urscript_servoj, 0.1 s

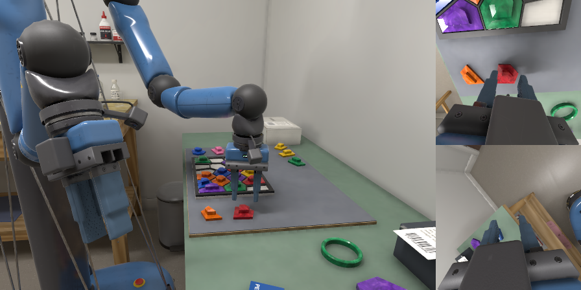R joints 40 -5 137 0 -106 69, 358 -450 176, 34 -27 -90, -88 26 -41, 39. L joints -38 33 65 0 -99 129, 514 -117 59, 0 1 -100, 100 2 0, 40. Torso joints 694. Base. Camera 532 -714 377, -14 94 -31, 99 15 1
servoj([0.7041, -0.0880, 2.3919, 0.0082, -1.8540, 1.1957]) # right
rq_move(149) # right
servoj([-0.6567, 0.5750, 1.1419, -0.0084, -1.7256, 2.2437]) # left
rq_move(148) # left
set_torso([0.694])
set_base([0.000, 0.000, 0.0000])

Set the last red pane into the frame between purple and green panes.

servoj([-0.6705, 0.5827, 1.1119, -0.0101, -1.6937, 2.2410]) # left
set_base([0.000, 0.000, -0.0005])
